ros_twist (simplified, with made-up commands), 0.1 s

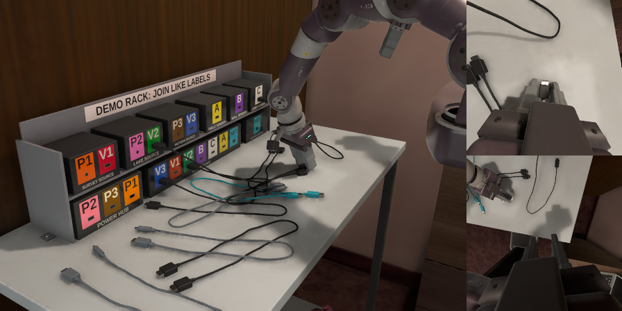R 332 -301 293, 27 11 -96, 34 -94 -1, 29. L 454 -82 17, -17 -40 -90, -92 40 0, 29. Base. Camera 37 977 490, 48 -79 -38, -85 -52 1

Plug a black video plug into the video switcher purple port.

right_twist: {linear: {x: 0.000, y: 0.000, z: 0.000}, angular: {x: 0.00, y: 0.00, z: 0.00}}
right_gripper: {position: 0.029}
left_twist: {linear: {x: -0.001, y: 0.000, z: -0.005}, angular: {x: -0.02, y: 0.03, z: 0.02}}
left_gripper: {position: 0.030}
cmd_vel: {linear: {x: 0.000, y: 0.000}, angular: {z: 0.00}}
